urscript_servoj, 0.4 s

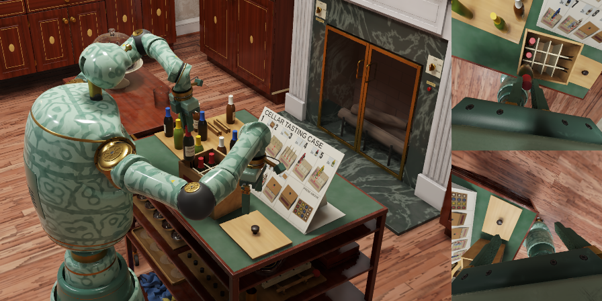R joints 124 75 -102 113 -121 121 -137, 420 -383 1040, 0 0 -100, -72 -70 0, 110. L joints 123 24 -94 116 138 -106 137, 403 56 1065, 12 2 -99, 23 -97 0, 18. Torso joints 287. Base. Camera -286 -1653 2072, 38 77 -51, 90 -44 0
servoj([2.1604, 1.3152, -1.7889, 1.9803, -2.1135, 2.1098, -2.3974]) # right
rq_move(0) # right
servoj([2.1462, 0.4110, -1.6429, 2.0188, 2.4120, -1.8424, 2.3985]) # left
rq_move(212) # left
set_torso([0.287])
set_base([0.000, 0.000, 0.0000])

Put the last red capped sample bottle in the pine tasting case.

servoj([2.0910, 0.4004, -1.6709, 2.0380, 2.3260, -1.8036, 2.4120]) # left
rq_move(255) # left
set_base([0.000, 0.000, 0.0004])
